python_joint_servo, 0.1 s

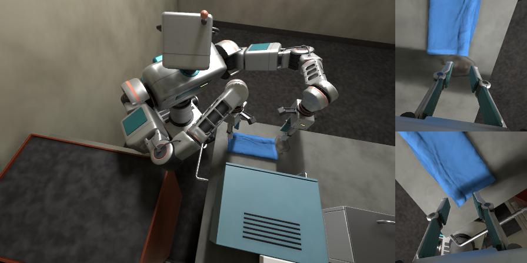R joints 125 6 -69 103 -131 131 31, 492 43 973, 13 10 -99, 35 -94 -4, 50. L joints 138 32 -88 83 -121 135 -133, 642 211 1013, 0 0 -100, -69 72 0, 36. Torso joints 128. Camera 737 -351 1723, -39 29 -87, 56 83 2
right.servo_j([2.179, 0.107, -1.211, 1.792, -2.279, 2.293, 0.534])
right.gripper.move(0.050)
left.servo_j([2.405, 0.554, -1.541, 1.445, -2.119, 2.354, -2.314])
left.gripper.move(0.036)
torso.move(0.128)

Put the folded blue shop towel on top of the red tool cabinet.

right.servo_j([2.188, 0.097, -1.207, 1.739, -2.281, 2.352, 0.658])
left.servo_j([2.470, 0.572, -1.584, 1.405, -2.109, 2.394, -2.397])
